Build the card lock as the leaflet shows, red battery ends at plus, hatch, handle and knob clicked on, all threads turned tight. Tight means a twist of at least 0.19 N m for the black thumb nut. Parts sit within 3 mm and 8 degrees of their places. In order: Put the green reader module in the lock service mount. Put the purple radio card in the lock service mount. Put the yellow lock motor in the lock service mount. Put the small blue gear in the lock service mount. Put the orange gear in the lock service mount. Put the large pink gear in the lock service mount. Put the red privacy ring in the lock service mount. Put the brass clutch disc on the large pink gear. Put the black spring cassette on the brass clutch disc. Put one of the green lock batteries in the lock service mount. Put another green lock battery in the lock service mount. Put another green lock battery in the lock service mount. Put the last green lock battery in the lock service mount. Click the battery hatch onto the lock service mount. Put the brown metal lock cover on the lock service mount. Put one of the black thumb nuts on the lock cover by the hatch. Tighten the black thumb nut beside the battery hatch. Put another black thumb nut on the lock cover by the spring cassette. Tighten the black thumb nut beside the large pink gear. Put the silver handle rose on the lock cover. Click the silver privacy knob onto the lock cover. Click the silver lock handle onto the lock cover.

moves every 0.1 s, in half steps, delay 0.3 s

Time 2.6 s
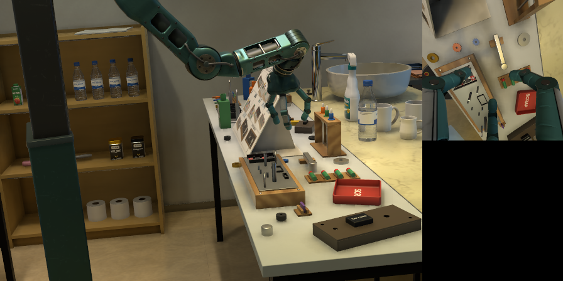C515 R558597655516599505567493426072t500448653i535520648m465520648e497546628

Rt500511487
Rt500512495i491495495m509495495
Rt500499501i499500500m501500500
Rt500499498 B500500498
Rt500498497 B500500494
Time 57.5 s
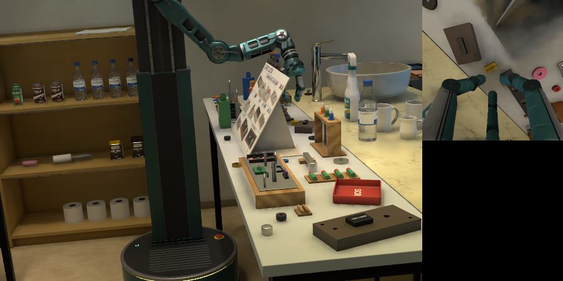C515 R582611801500600500454500589030t500476652i521512652m480512653e509559812

R500518500
hold
R500502500
hold
hold
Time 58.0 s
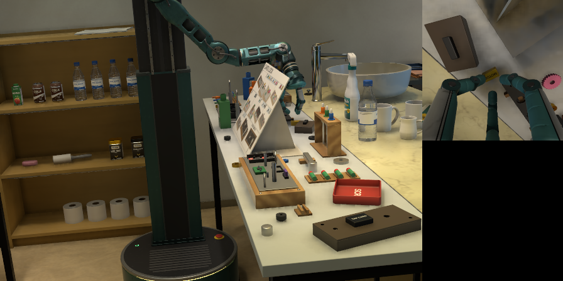C515 R582622800500600500454500589030t500476652i521512652m480512653e508559812

hold
R500520500
R500538500501498502500
R500544500501496502500
R503536500
R500528500
R500518500
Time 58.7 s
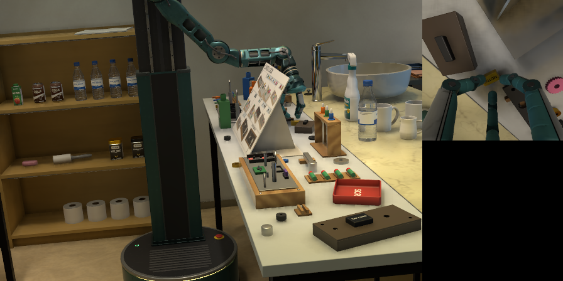C515 R582627801499600500454500589030t500476652i521512652m480512653e509559812

hold
hold
hold
Rt500504500i496497500m504497500
hold
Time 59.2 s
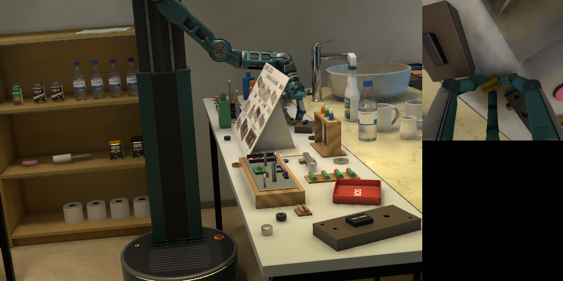C515 R583632801500600500453500588030t500476652i521512652m480512653e511557812

Rt500504500i495497500m505497500
Rt500501500i498499499m502499499
Rt500504498i493496496m507496496
Rt500509496i488493494m512493494
Rt500511495i487492493m513492493
hold
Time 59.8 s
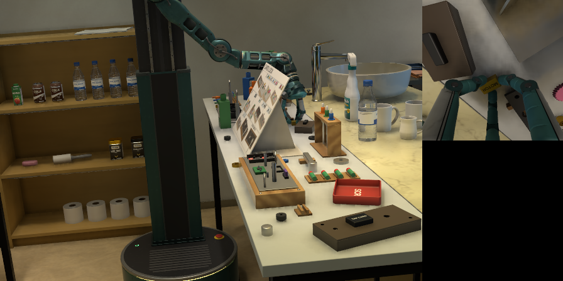C515 R583632801500600500453500588025t500479653i518510653m482510653e511557812

hold
hold
R500478500
R500454500499500498500
R498428501
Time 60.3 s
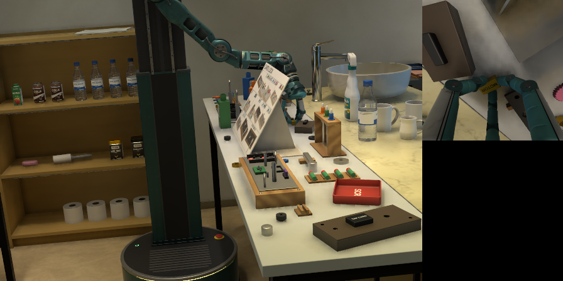C515 R582632801500600500453500588021t500480652i516509652m484509652e511557812

R496412501
R500404500
R500414500
R500434500
R500454500
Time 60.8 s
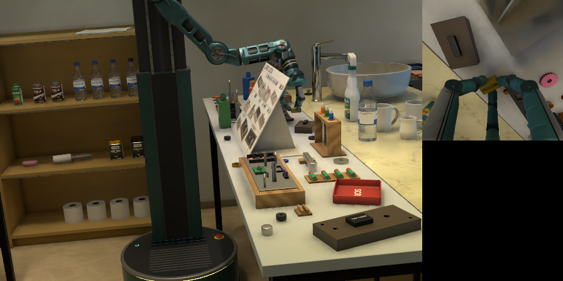C515 R582616801501600500453501588021t500480652i516509652m484509652e508560812

R500472500
R500482500
hold
R500496500i489493494m512492493
Ri489492494m512492493
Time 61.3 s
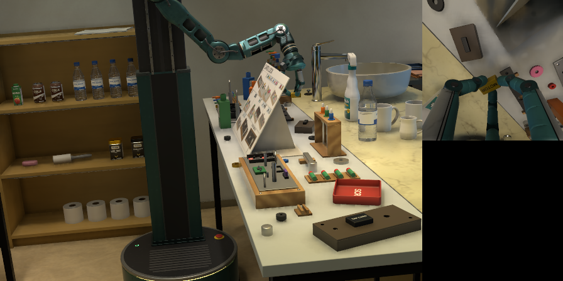C515 R582603801500600500453500588021t500480652i516509652m484509652e509559812

Ri489492495m511492494
Ri489492494m511492494
R500490500i489492494m511492494e500490500
R500474500i489492494m511492494e500474500
R500456500i489492494m511491494e502458499
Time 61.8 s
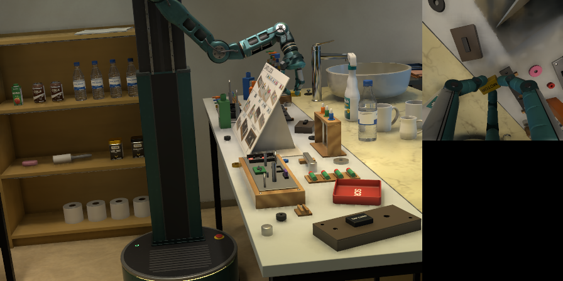C515 R582602801500600500453500588021t500480652i516509652m484509652e509559812

R500446500i489492494m511491494e502452499
R500444500i489492494m511491494e502452499
R500452500i490492494m511491494e500454500
R499460498i490492494m511491494e500456500
R499470498i490492494m511491494e497458500
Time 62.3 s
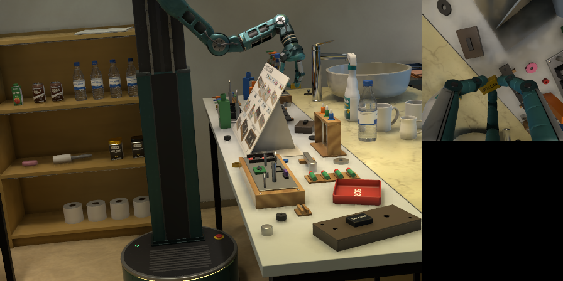C515 R582593801500600500453500588021t500480652i516509652m484509652e510551812

R498484501i490492494m511491494
R498496501i490492494m511491494
Ri490492494m511491494
Ri490492495m511491494
Ri490492495m510491494
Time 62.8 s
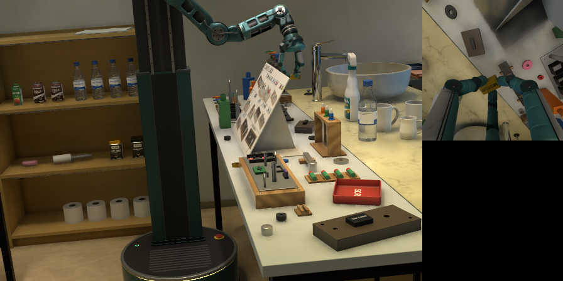C515 R582585801500600500453500588021t500480652i516509652m484509652e509541812

Rt500511495i490492495m510491494
Ri490492494m510491494 B504500500
Ri490491494m510490494 B512500500
Ri490491494m510490494 B521500500
Ri490491494m510490494 B530500499
